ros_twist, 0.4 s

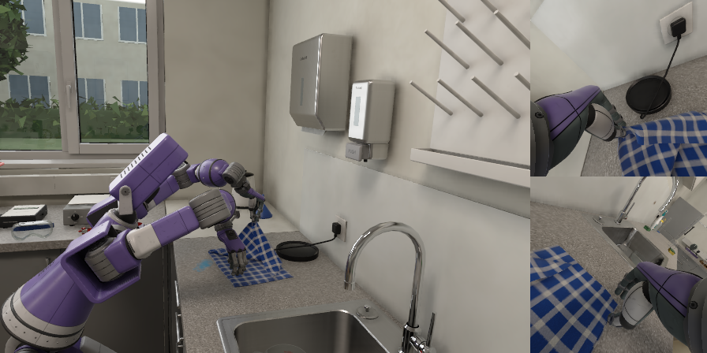R 474 -63 963, 0 -2 -100, 35 -94 2, 37, tips 15 21 124, 21 73 125, 4 72 126, -13 73 121. L 600 161 1068, 0 0 -100, -91 -42 0, 0, tips 14 -38 125, 20 -51 126, 4 -51 125, -12 -47 122. Camera 220 -1231 1524, 28 94 -19, 96 -28 4

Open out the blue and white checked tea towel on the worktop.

right_twist: {linear: {x: 0.005, y: 0.019, z: -0.072}, angular: {x: 0.00, y: -0.01, z: -0.02}}
right_gripper: {position: 0.037}
right_thumb: {thumb_x: 0.000, thumb_y: 0.000, thumb_z: 0.000}
right_index: {index_x: 0.000, index_y: 0.000, index_z: 0.000}
right_middle: {middle_x: 0.000, middle_y: 0.000, middle_z: 0.000}
right_ring: {ring_x: 0.000, ring_y: 0.000, ring_z: 0.000}
left_twist: {linear: {x: 0.000, y: 0.001, z: 0.000}, angular: {x: 0.00, y: 0.00, z: -0.02}}
left_gripper: {position: 0.000}
left_thumb: {thumb_x: 0.000, thumb_y: 0.000, thumb_z: 0.000}
left_index: {index_x: 0.000, index_y: 0.000, index_z: 0.000}
left_middle: {middle_x: 0.000, middle_y: 0.000, middle_z: 0.000}
left_ring: {ring_x: 0.000, ring_y: 0.000, ring_z: 0.000}
